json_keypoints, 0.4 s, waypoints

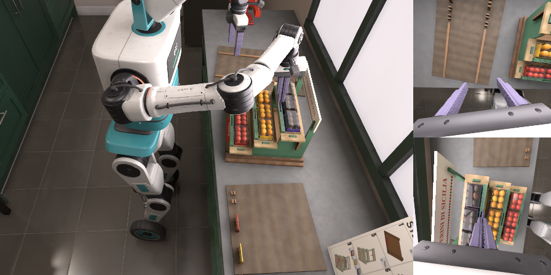R 525 39 1049, 12 1 -99, -99 -8 -12, 3. L 330 350 1029, 0 1 -100, 34 -94 -1, 86. Base. Camera 331 -782 1816, -5 61 -79, 99 13 4
{"right": {"points": [509.8, 37.3, 1168.1, 536.0, 39.5, 1050.5, 513.5, 37.6, 1047.6]}, "left": {"points": [330.1, 349.1, 1149.0, 348.2, 300.0, 1028.8, 312.1, 399.8, 1029.3]}, "base": [0.0, 0.0, 0.000]}

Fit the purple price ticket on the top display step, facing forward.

{"right": {"points": [514.3, 48.0, 1159.8, 542.9, 50.6, 1042.6, 518.4, 48.6, 1039.2]}, "left": {"points": [330.1, 349.0, 1149.1, 348.2, 299.7, 1028.9, 312.1, 399.5, 1029.4]}}
